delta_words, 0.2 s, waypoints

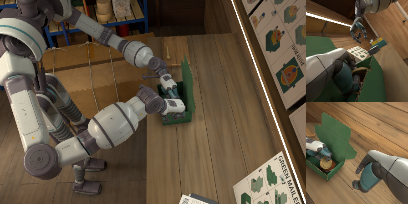R 28 1085 914, -6 99 14, 95 1 31, 13, tips 21 35 153, 23 82 155, 9 54 93. L 48 1217 1121, 28 76 -58, -34 65 68, 1, tips 24 -39 133, 28 -65 136, 9 -56 79. Base. Camera 1278, -4 73 68, 100 5 0

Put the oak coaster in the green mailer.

R right 0 open 1t501499500i500500500m500501499 L right 1 down 1 near 3 tipaway 1 close 1t501498500i501503499m500500500 B500500500
